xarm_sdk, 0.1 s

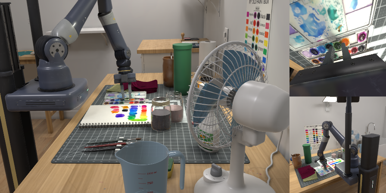R 349 200 30, 7 -25 -97, 100 5 6, 24. Base. Camera 540 -1226 488, -6 95 -31, 100 6 -4
arm.set_servo_cartesian([349.5, 200.0, 30.4, 176.5, 14.6, 91.9])
arm.set_gripper_position(189)
base.move(0.0, 0.0, 0.0)

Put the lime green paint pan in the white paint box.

arm.set_servo_cartesian([350.9, 199.0, 28.5, 179.5, 11.4, 92.6])
arm.set_gripper_position(155)
base.move(0.1, 0.1, 0.0)
